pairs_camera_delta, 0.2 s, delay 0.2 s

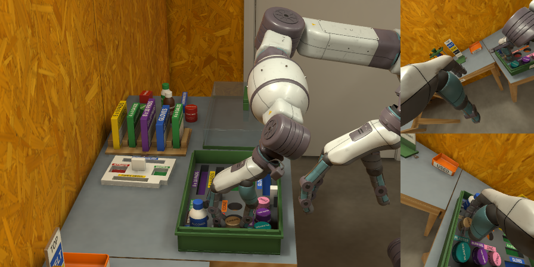R 76 205 1504, 3 90 44, -96 -9 25, 30, tips 21 32 153, 30 82 154, 6 84 155. L 271 123 1194, 2 90 44, 100 -4 3, 119, tips 21 14 152, 30 -130 154, 6 -130 154. Base. Camera 913, -2 -90 -44

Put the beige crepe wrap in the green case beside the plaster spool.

R: position x=+1 y=+8 z=+4 grip=+2 thumb thumb_x=+0 thumb_y=-1 thumb_z=+0 index index_x=+0 index_y=+1 index_z=+0 middle middle_x=+0 middle_y=+1 middle_z=+0 | L: position x=+0 y=+0 z=+0 | base forward=+0 left=+0 turn_left=+0.0
